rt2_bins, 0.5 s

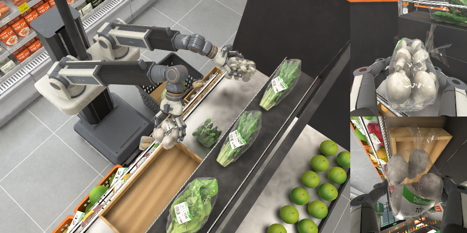R 698 -138 165, 32 -58 -75, 95 17 27, 89, tips 0 -48 146, 12 59 147, -12 56 148. L 739 345 139, 81 40 -42, 45 -89 1, 62, tips 0 43 145, 12 -36 146, -12 -38 146. Camera 965 -473 1196, -25 36 -90, 77 63 3

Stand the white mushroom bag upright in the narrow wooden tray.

0 111 198 122 200 130 118 107 128 128 128 128 128 128 128 128 128 106 151 132 124 129 108 159 128 128 128 128 128 128 128 128 128
